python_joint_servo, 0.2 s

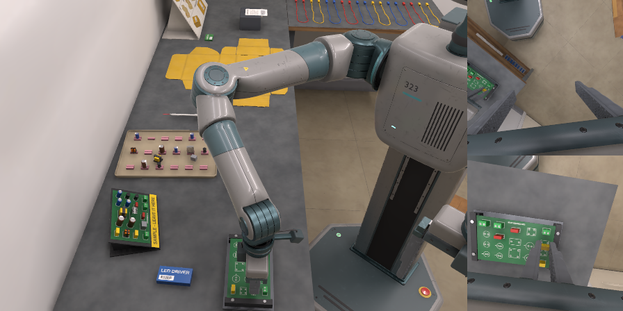R joints 93 25 -112 94 -89 69 -62, 624 -114 63, 0 0 -100, 76 65 0, 17. L joints 115 43 -95 106 111 -97 63, 559 227 362, 0 0 -100, 0 100 0, 128. Torso joints 697. Base. Camera 1044 204 992, -53 -50 -68, -69 73 1
right.servo_j([1.630, 0.438, -1.959, 1.643, -1.547, 1.205, -1.082])
right.gripper.move(0.017)
left.servo_j([2.008, 0.754, -1.657, 1.844, 1.933, -1.690, 1.098])
left.gripper.move(0.128)
torso.move(0.697)
base.move(0.000, 0.000, 0.000)

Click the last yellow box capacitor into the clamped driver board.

right.servo_j([1.614, 0.435, -1.965, 1.639, -1.564, 1.191, -1.077])
right.gripper.move(0.000)
